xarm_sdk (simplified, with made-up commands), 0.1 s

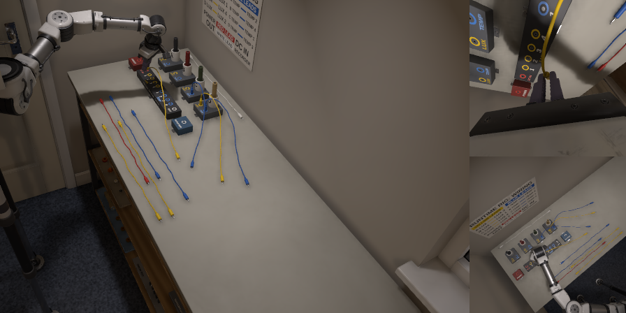R 799 267 971, -16 23 -96, -80 -60 -1, 10. Base. Camera 228 -1294 2047, 42 59 -69, 86 -49 10
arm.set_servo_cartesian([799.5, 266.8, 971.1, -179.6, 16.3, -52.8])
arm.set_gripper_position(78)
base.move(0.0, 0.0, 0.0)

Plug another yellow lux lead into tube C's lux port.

arm.set_servo_cartesian([810.8, 258.3, 974.6, -179.6, 9.7, -45.8])
arm.set_gripper_position(1)
